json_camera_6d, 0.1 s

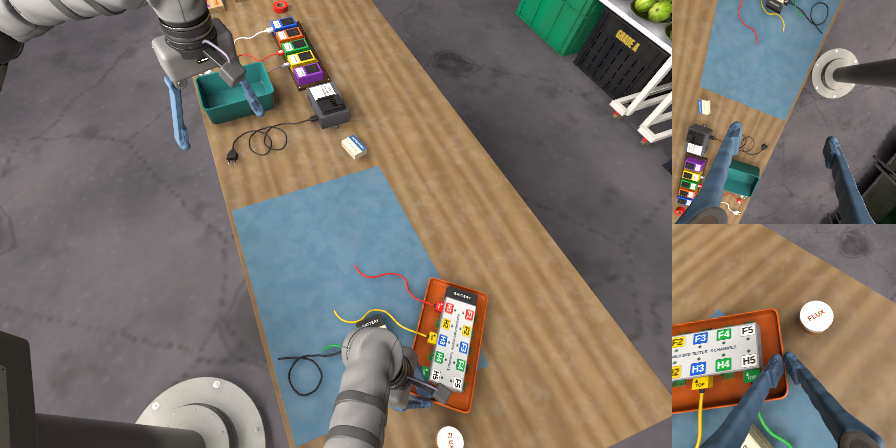R 180 355 773, 49 58 65, -33 81 -48, 2. L -196 -172 641, -2 49 87, -83 48 -29, 124. Camera 871, -2 -51 -86
{"right": {"position": [0.180, 0.355, 0.773], "rotation": [0.808, -0.015, -0.589, -0.333, 0.813, -0.477], "gripper": 0.002}, "left": {"position": [-0.196, -0.172, 0.641], "rotation": [0.561, 0.725, -0.399, -0.827, 0.480, -0.292], "gripper": 0.124}}

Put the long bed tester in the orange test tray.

{"right": {"position": [0.212, 0.353, 0.774], "rotation": [0.833, -0.090, -0.545, -0.232, 0.838, -0.494], "gripper": 0.000}, "left": {"position": [-0.196, -0.172, 0.641], "rotation": [0.562, 0.725, -0.399, -0.827, 0.480, -0.292], "gripper": 0.124}}
